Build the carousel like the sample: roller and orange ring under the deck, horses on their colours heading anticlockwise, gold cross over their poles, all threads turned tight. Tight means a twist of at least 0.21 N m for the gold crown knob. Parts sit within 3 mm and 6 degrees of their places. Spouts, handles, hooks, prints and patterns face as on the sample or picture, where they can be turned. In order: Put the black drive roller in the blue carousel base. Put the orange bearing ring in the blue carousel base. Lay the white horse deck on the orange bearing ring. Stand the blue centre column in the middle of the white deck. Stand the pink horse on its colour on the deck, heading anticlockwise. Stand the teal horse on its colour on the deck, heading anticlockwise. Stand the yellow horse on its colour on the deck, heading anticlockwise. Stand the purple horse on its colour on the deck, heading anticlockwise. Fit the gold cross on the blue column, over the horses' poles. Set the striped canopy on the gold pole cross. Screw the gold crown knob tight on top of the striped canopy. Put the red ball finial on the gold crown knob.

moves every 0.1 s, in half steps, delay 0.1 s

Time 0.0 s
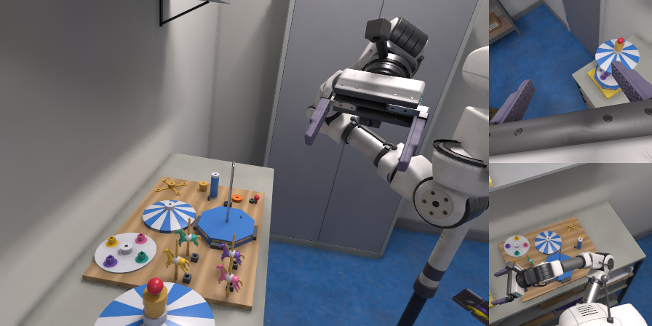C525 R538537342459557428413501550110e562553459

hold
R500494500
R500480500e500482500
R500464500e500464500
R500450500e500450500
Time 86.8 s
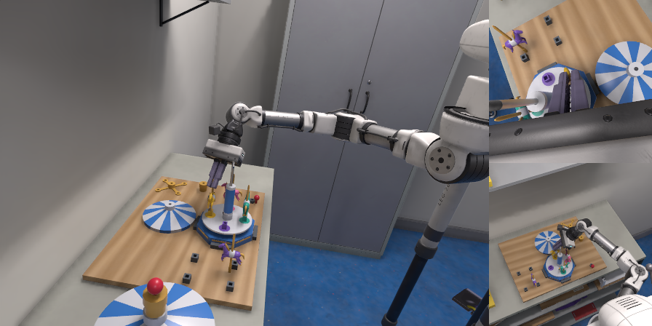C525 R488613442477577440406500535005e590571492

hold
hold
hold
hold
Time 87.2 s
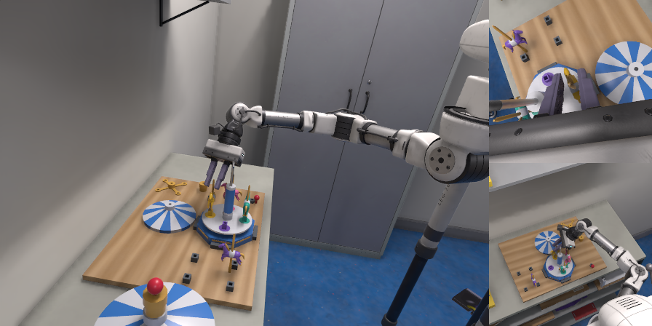C525 R488613442477577440406500535021e590571492

hold
hold
hold
hold
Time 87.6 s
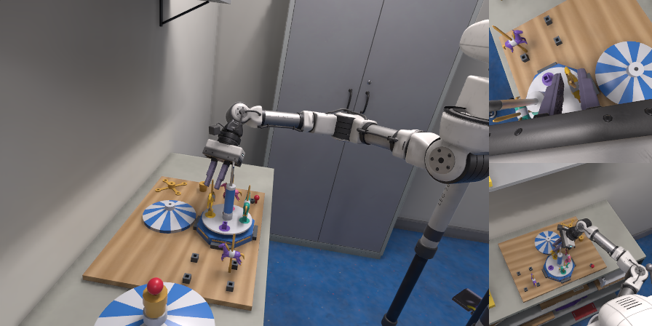C525 R488613442477577440406500535021e590571492

hold
hold
R502486508
R505472515500500500509
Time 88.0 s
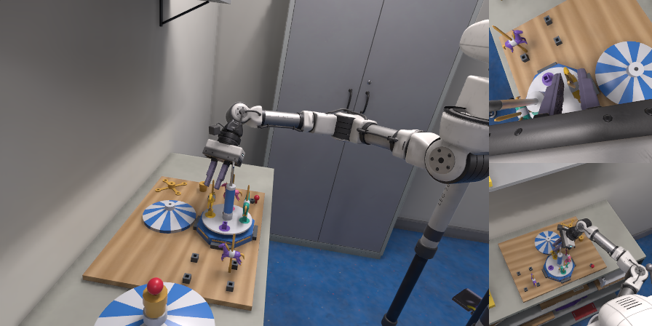C525 R488613442478577440406500535021e590571492

R505458517
R505452507502498500500
R496450482504496497500
R489450457504494497500
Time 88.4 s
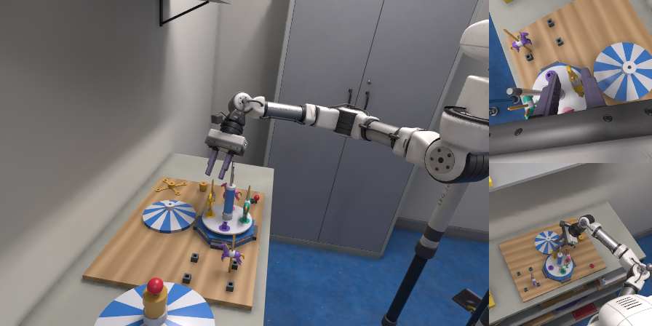C525 R489602442479578441406500533030e590566493

R494458430507488496500
R503470414514484497500
R518490409518478496500
R534510414522474496500
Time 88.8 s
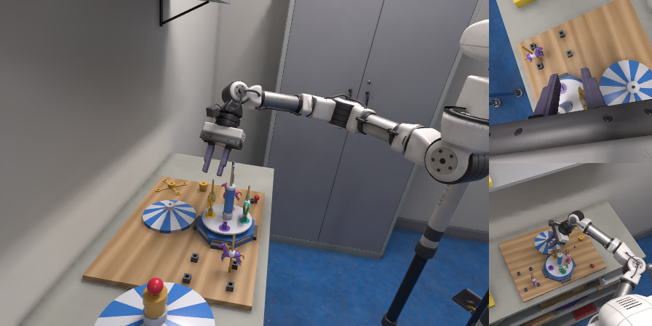C525 R489597428486583446403499524030e582558489

R547530419522472496500
R553540420520476496500
R556548424516482497500
R553550428512486500500
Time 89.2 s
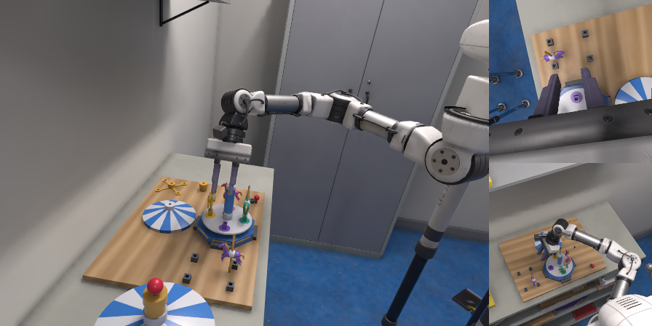C525 R501606410497590457400500506030e578555486

R544550442506490499500
R532546455502494500500
R518538470
R511530482
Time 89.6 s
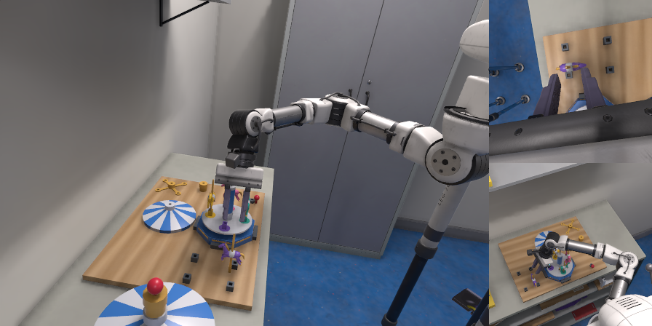C525 R507614402499591459400500502030e576558485

R502516491
hold
hold
hold
R500514498
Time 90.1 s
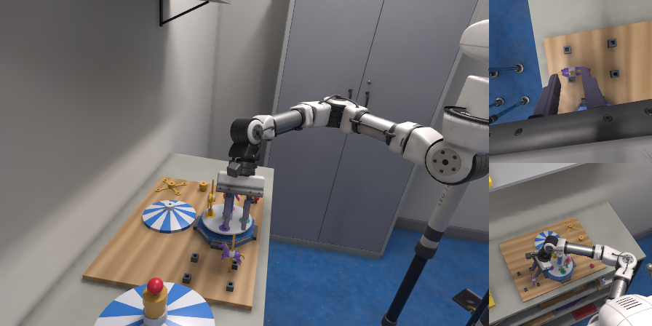C525 R507616401499591459400500502030e576559484

R500528492502500500500
R502536487
R500534488
R500528492
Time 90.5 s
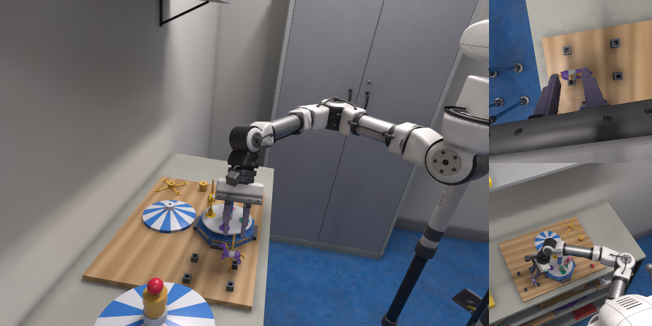C525 R507623399499591460400500502030e574561483

R499520494
R499510496
hold
hold
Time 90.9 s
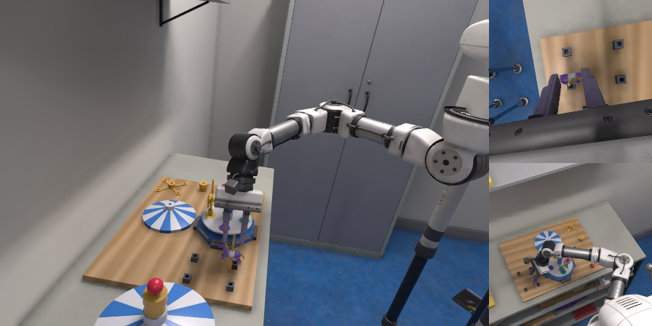C525 R507625398499591460400500502030e574562483

R500500500500500500470
hold
hold
hold
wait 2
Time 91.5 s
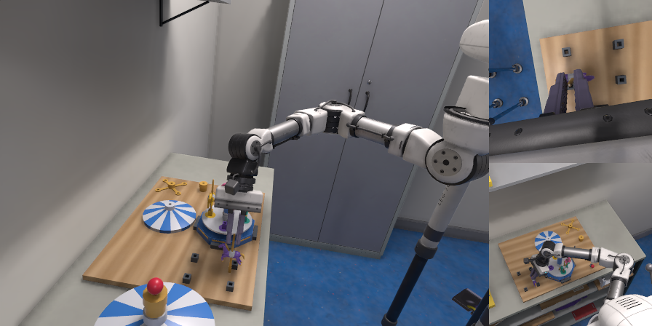C525 R507625398499591460400500502004e574562483

hold
hold
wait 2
R500484500
R500470502
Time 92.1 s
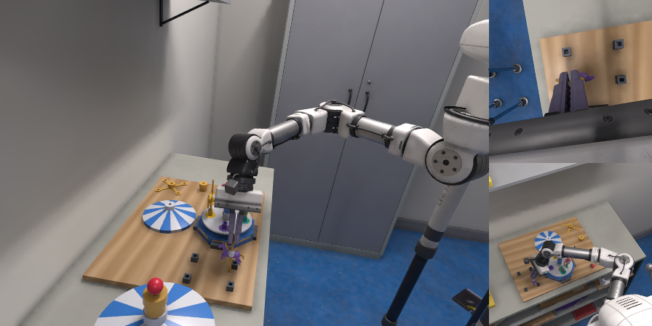C525 R507623398499591460400500502003e574562483

R500462508500502500500
R496464513500506500500
R495470515500518500500
R493478516500532500500
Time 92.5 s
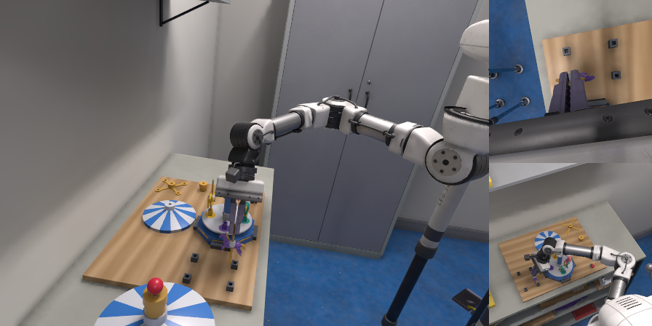C525 R506616401496592460401500511003e575558484

R491484518500540500500
R491486518500540500500
R492490520500540500500
R493492518500540500500
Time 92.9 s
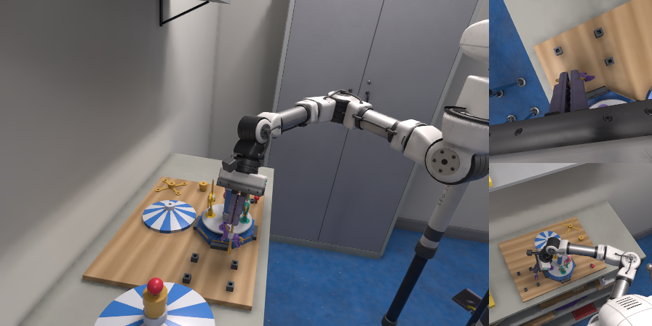C525 R505614404486592462406500535003e580553487

R493494516500542500500
R493494516500542500500
R493494514500540500500
R495494513500540500500
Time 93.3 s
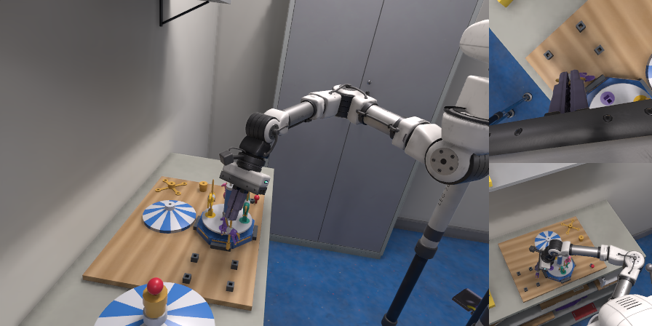C525 R504613407476592468420500560003e582549488

R495494513500540500500
R496496513500542500500
R495496513500542500500
R495496513500542500500
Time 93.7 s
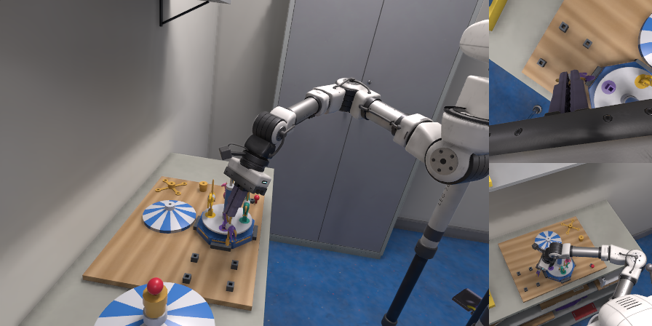C525 R502612410467592478444500583003e583544488

R496496513500540500500
R496496511500540500500
R496496511500540500500
R498496513500542500500
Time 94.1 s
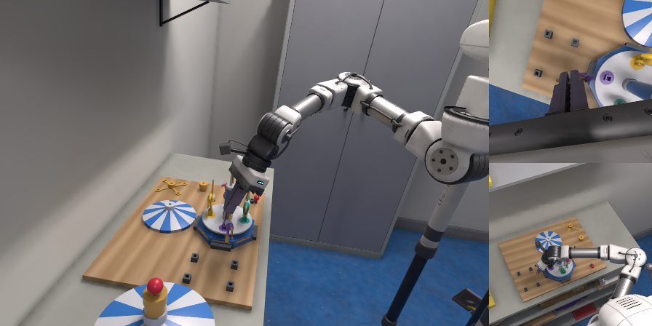C525 R502611412463592486466500594003e582540486

R498496513500542500500
R496494513500542500500
R496496511500540500500
R498496513500540500500
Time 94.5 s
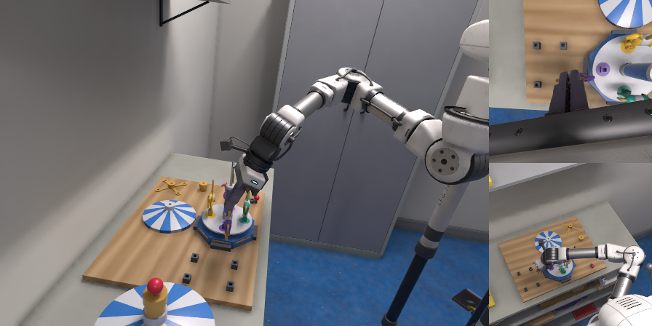C525 R501610415460592499498500600003e580537484

R498496513502540500500
R498496513502542500500
R500496512500542500500
R500496512500542500500
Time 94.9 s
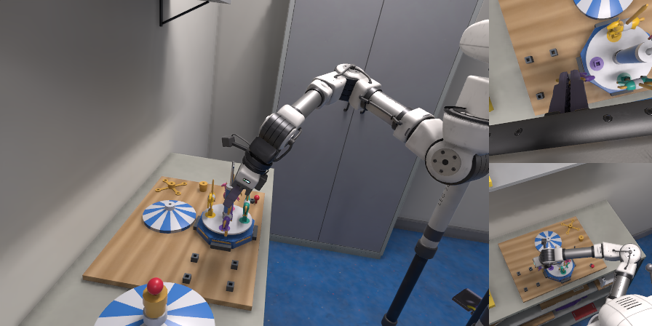C525 R501610417462592510523499597003e577534481

R500496512500540500500
R498496511500540500500
R500496510500540500500
R500496512500542500500
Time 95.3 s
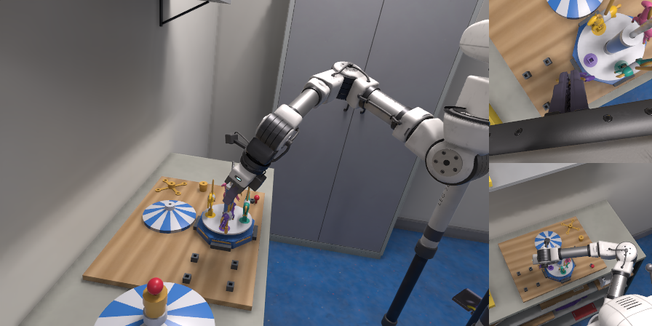C525 R501609420467592521553499585003e573533478

R500496512500542500500
R500498512500540500500
R502496510500540500500
R502496510500540500500
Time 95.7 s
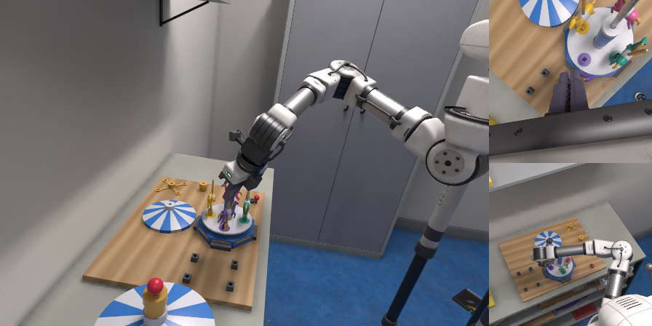C525 R501608422474592530575499567003e570532475

R500496510500540500500
R502498512500540498500
R502496512500542500500
R502496512500542500500
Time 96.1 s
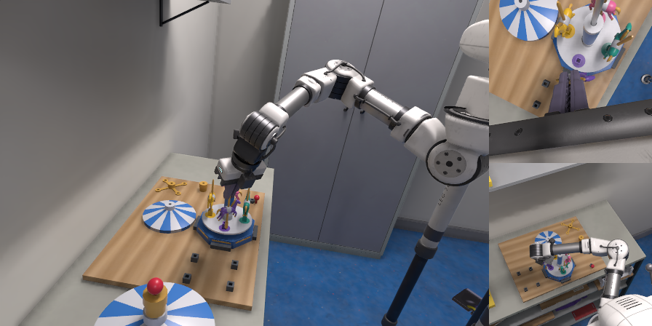C525 R501607424483592536589499546003e567532472

R500496512500540500500
R500496512500540500500
R501496514500540500500
R501496516500540500500
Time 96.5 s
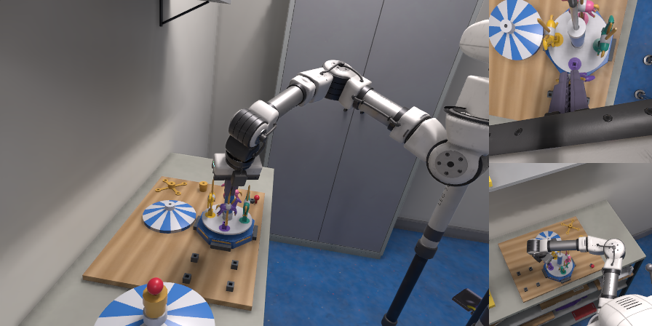C525 R501607427493592539598499519003e564532469

R500496518500536500500
R498498523500528500500
R496506521500516500500
R496512519
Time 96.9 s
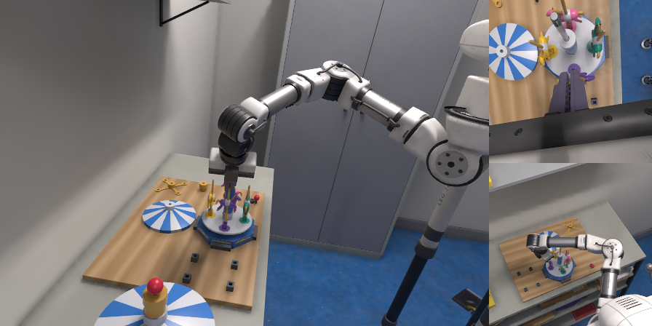C525 R501606431501592540600499499003e564533469

R498510511
hold
R500500500
hold
hold
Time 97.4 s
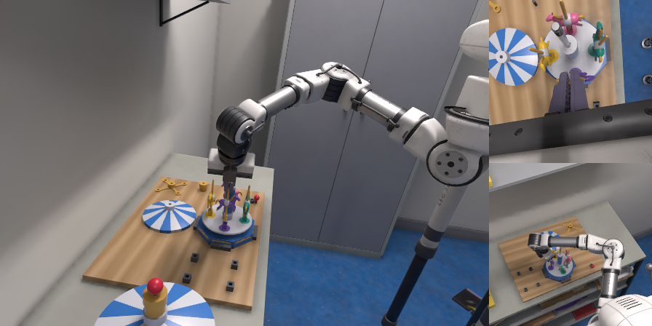C525 R501608433501592540600499499003e564534469

R500502500
R500506500500498500500
R500510500
R500510500500498500500
R500510500
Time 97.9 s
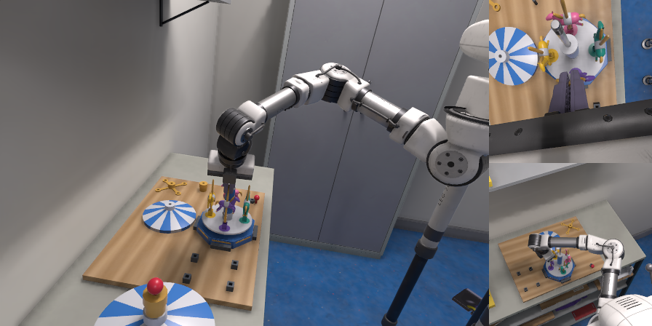C525 R501609433501592540600499500003e564534470

R500510500
R500510500
R500510500
R500510500
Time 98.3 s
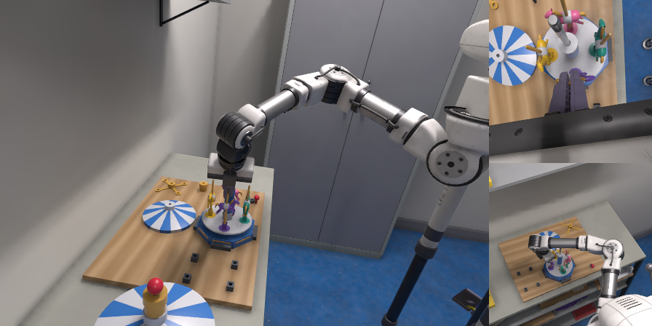C525 R501611433501592540600499500003e564535470

R500512500
R500512500
R500510500
R500508500
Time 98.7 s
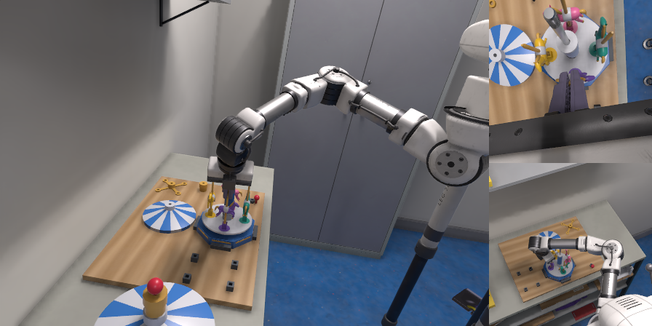C525 R501614433501592540600499500003e563537470

hold
hold
hold
R500500500500500500518
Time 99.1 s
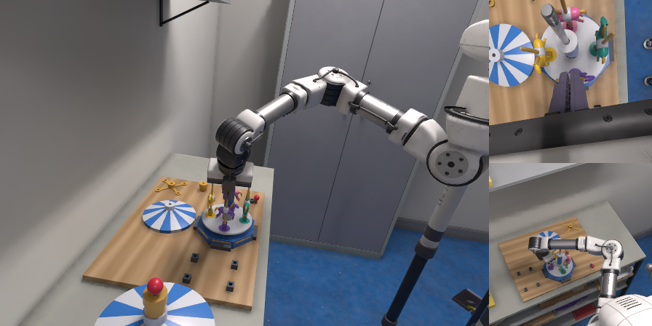C525 R501614433501592540600499500003e563537470

hold
hold
hold
hold
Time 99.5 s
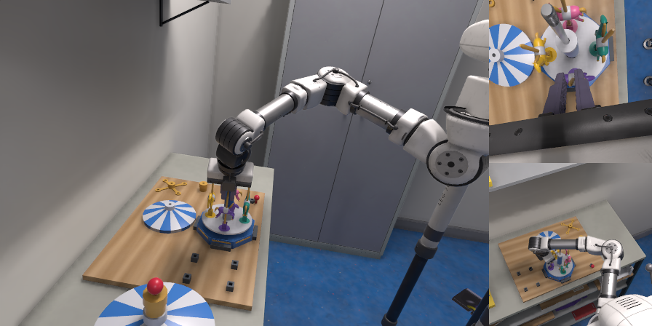C525 R501614433501592540600499500021e563537470

hold
hold
hold
hold
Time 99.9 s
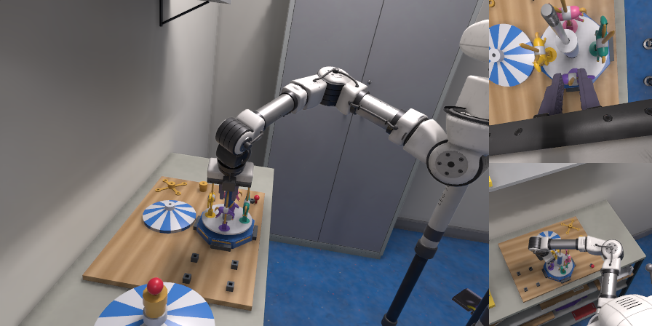C525 R501614433501592540600499500021e563537470

hold
hold
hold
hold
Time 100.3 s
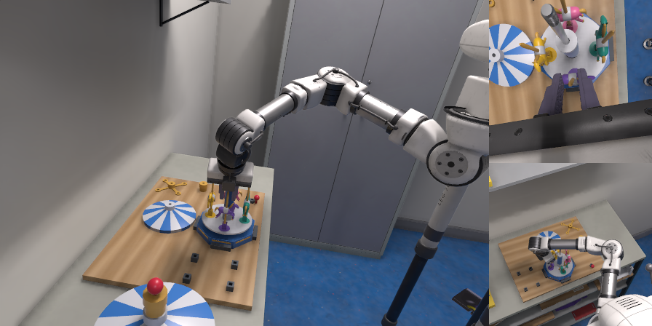C525 R501614433501592540600499500021e563537470

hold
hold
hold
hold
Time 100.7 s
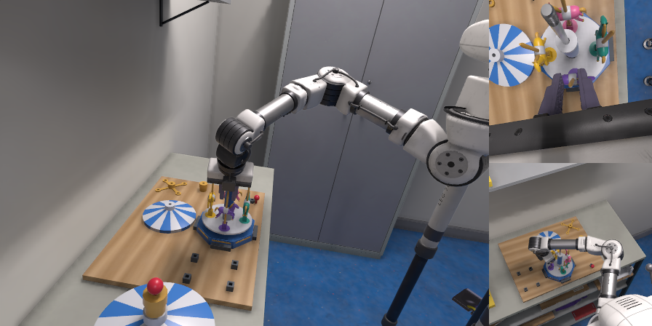C525 R501614433501592540600499500021e563537470

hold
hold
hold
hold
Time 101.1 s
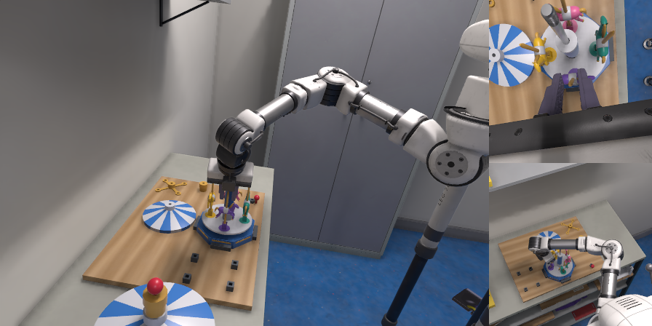C525 R501614433501592540600499500021e563537470

R501484494
R498466488500500500521
R491456485
R480458492502498500500
R458472506502496500500
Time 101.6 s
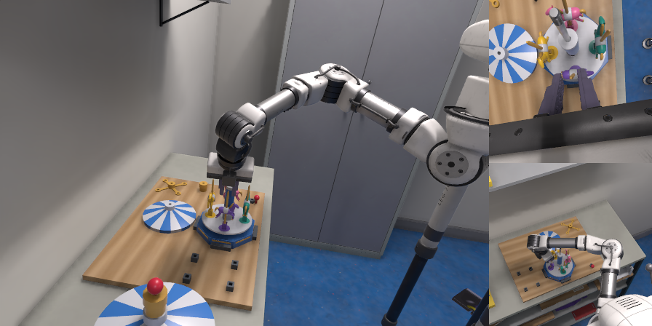C525 R500608431501592540600499500034e562533467

R437486523502492500500
R419496545504490499500
R410498561506486501500
R409500575509478502500
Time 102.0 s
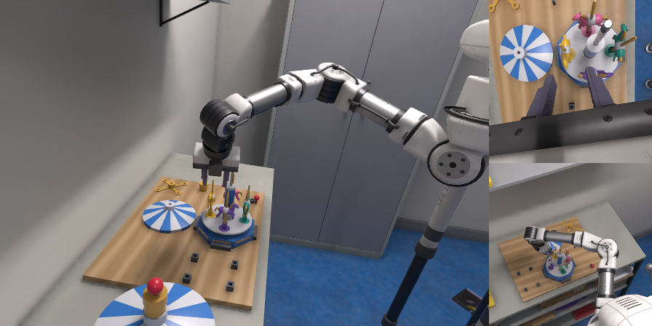C525 R486605436499591542600498505042e558535463

R415500584511470502500
R421500593513466504500
R425500595515464505500
R431504593516462507500
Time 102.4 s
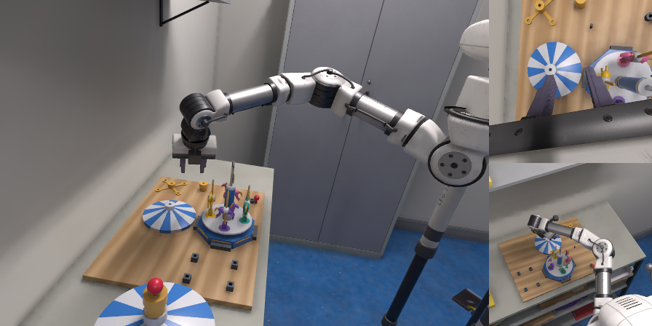C525 R470605453489588547597498525042e557538462

R437512592514460507500
R445526593514462507500
R453540591514464507500
R464558585512466508500
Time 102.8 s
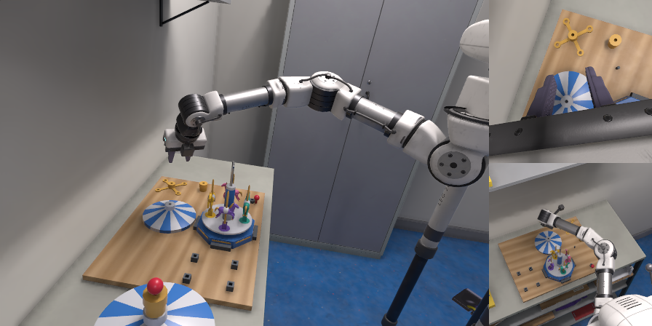C525 R457608471473582550587499549042e559542466

R474574583509472506500
R484584575505478505500
R493590567505484505500
R495586554503488504500
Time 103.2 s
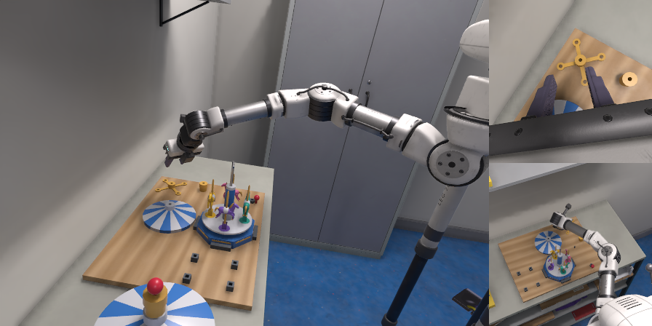C525 R452625489460578548576499565042e561553471

R494574542
R493554526500498502500
R495536513
R497518507
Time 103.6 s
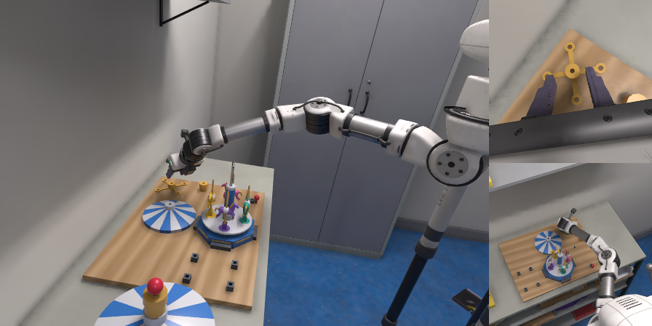C525 R451637494458577548575499567042e560561471

R498506502
hold
hold
R493514505
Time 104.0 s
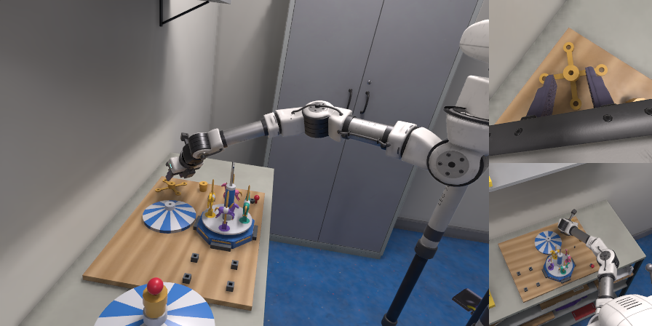C525 R451638495458577548575499567042e560562470

R486530513500498500500
R483542516
R485540517
R488532513
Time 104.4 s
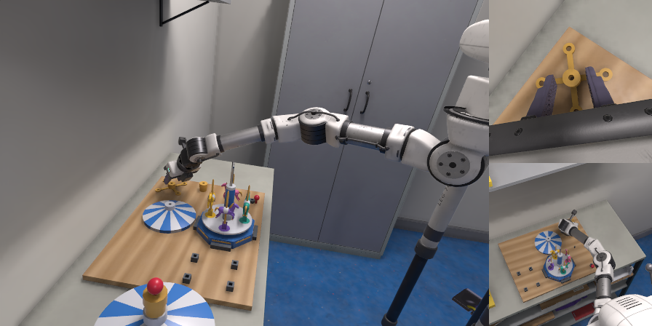C525 R448645498458577547574499567042e557568466

R492522512
hold
hold
hold
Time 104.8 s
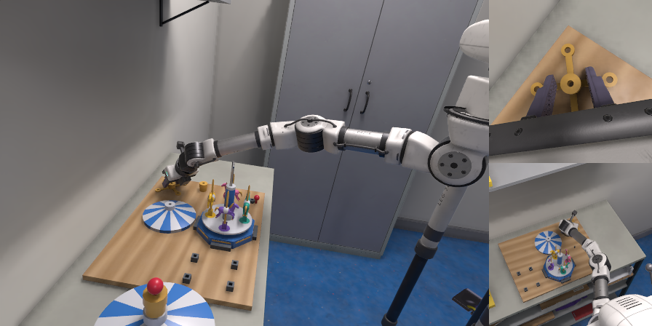C525 R447648499458577547574499567042e556571464

R500500500500500500480
hold
hold
hold
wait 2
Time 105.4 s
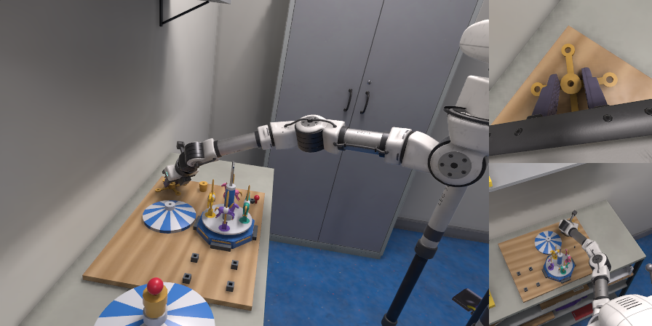C525 R447648499458577547574499567026e556571464

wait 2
R500486500
R502472498
R509460494
R518456488500498500500
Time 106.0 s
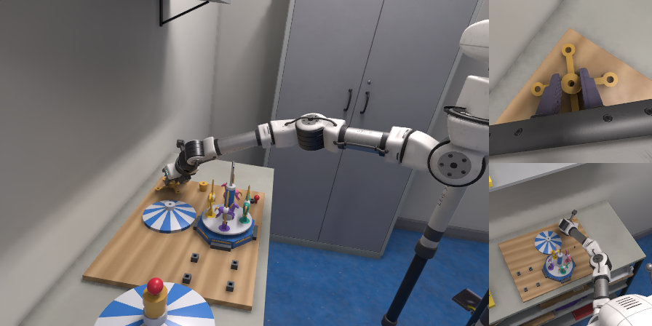C525 R447644499458577547574499567026e557567466

R534446477500494500500
R551436467500490500500
R561428459500486500500e563414559
R566424454500482498500
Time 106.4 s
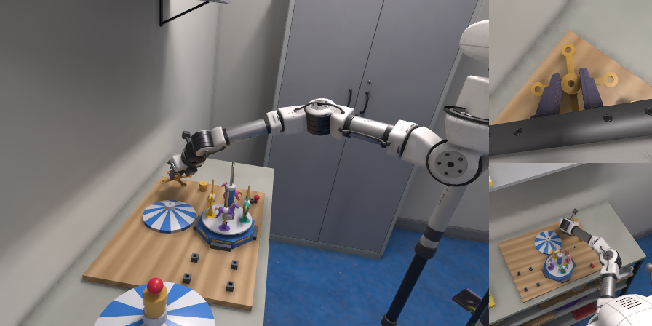C525 R456631493454577545570500572026e567554477

R565422450500476498500
R566420450500472498500
R566420450498468500500
R565422448498464498500
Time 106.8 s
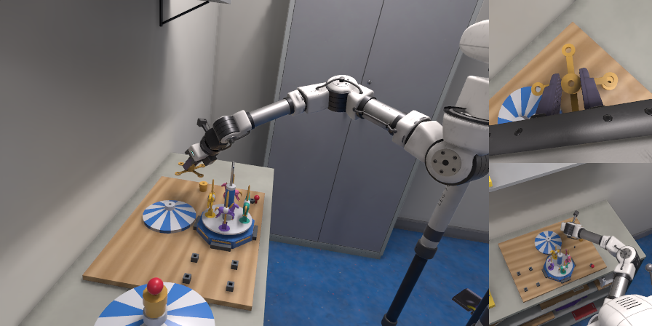C525 R470615483447577536555499583026e582538486

R565422448500460498500e591458535
R565422448500460500500e593484538
R565422448498460500500e595494536
R564422444498462500500e584486524
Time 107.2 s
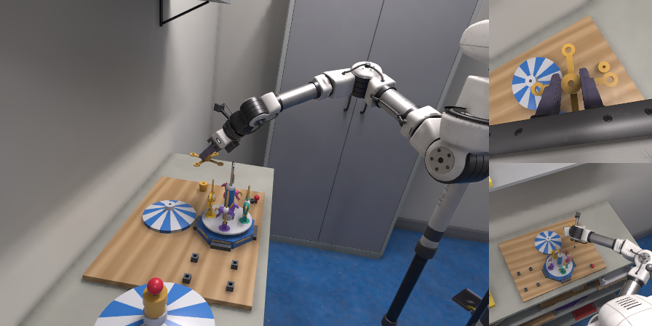C525 R483599473440577520531500595026e600532492

R563426436500464500500e575498520
R561430429500468500500e562498514
R551446420500474500500
R542462412500482498500e513496502
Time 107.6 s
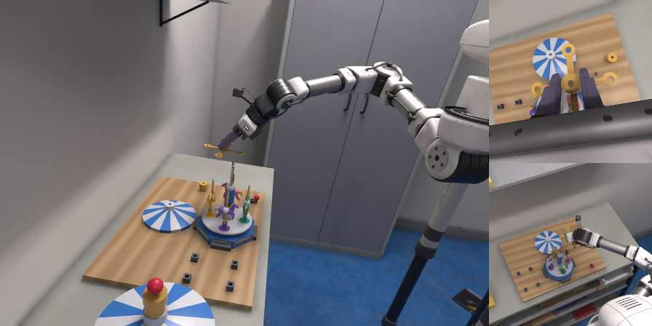C525 R496586459437577507510499600026e613530495

R526488415500488498500e489522504
R514506428498492500500e480524504
R505520454e480520502
R504522477500498500500e488508500
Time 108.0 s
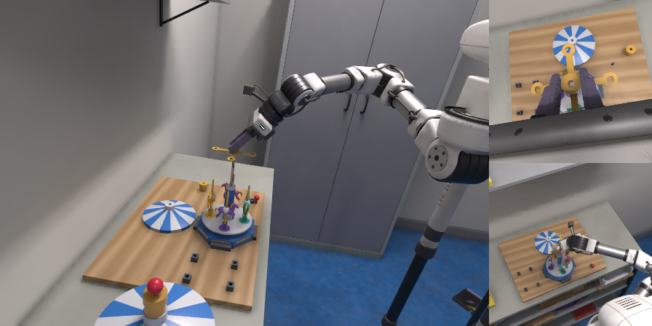C525 R500586445436577503504500600026e610533496

R502516491e494508501
hold
hold
hold
